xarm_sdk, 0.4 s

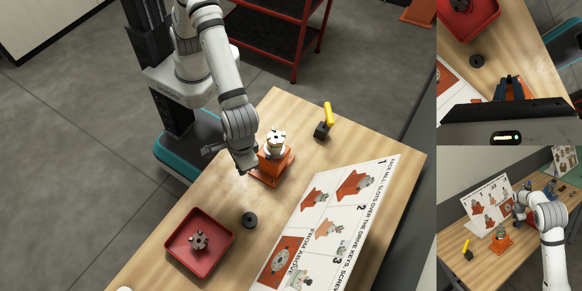R 518 -318 131, 0 0 -100, -87 49 0, 13. Base. Camera 743 -632 864, -37 39 -84, 80 60 -8
arm.set_servo_cartesian([517.9, -317.8, 131.3, 179.9, 0.1, -119.0])
arm.set_gripper_position(103)
base.move(0.0, 0.0, 0.0)

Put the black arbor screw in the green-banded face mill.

arm.set_servo_cartesian([540.7, -242.3, 226.4, 179.7, 0.2, -89.8])
arm.set_gripper_position(0)
